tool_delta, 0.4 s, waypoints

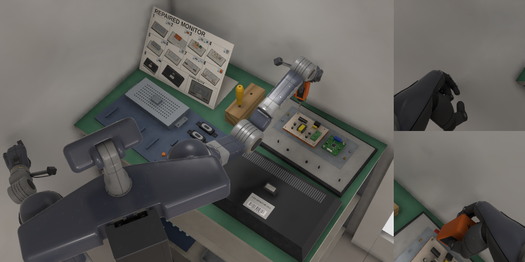R 347 1434 1249, 1 100 -1, 49 0 87, 36, tips 17 20 124, 24 71 125, 6 70 125, -10 43 56, -22 42 51. L -678 1433 955, -22 82 53, 31 57 -76, 6, tips 17 -32 107, 18 -62 108, 6 -43 74, -10 -40 66, -21 -39 59. Base. Camera 1643, -4 81 59, 100 5 0

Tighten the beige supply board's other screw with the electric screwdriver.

R500500492500500500485t501539485i498479494m499482493r500500500l500500499 L499500500500500500500 B499500500
